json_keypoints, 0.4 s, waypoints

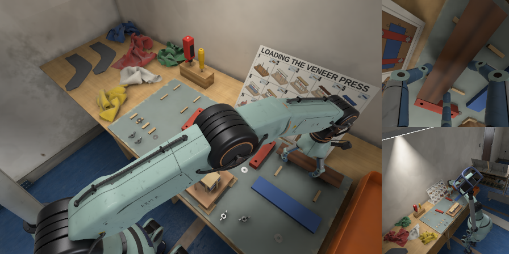R 587 -311 58, -1 -1 -100, -100 2 1, 83, tips 0 -37 147, 46 31 146, -46 31 147. Base. Camera 91 -270 741, 43 43 -79, 64 -76 -7
{"arm": {"points": [587.8, -310.3, 177.9, 638.3, -312.4, 57.5, 535.8, -310.5, 58.2], "thumb": [0.0, -36.9, 147.0], "index": [46.1, 30.7, 146.3], "middle": [-46.1, 30.9, 146.5]}, "base": [0.0, 0.0, 0.000]}

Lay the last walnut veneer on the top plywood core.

{"arm": {"points": [547.5, -267.6, 215.9, 586.5, -250.5, 95.4, 506.7, -287.3, 96.4], "thumb": [0.0, -28.1, 145.1], "index": [46.1, 27.1, 146.5], "middle": [-46.1, 26.6, 146.6]}, "base": [-0.1, -0.1, 0.000]}
